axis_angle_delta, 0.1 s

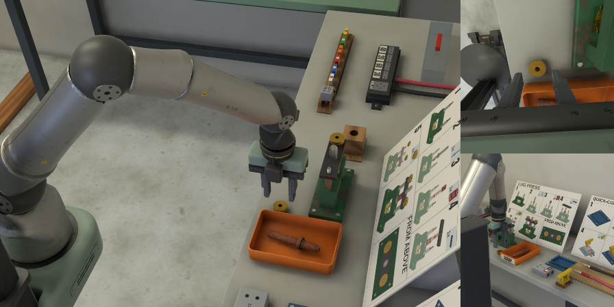R 257 -457 57, 0 0 -100, 0 -100 0, 42. Base. Camera -672 -725 1132, 66 26 -70, 29 -95 -8

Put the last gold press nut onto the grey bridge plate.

position: 0.0 0.0 -0.8; rotation: -0.04 0.07 -1.00 0.1
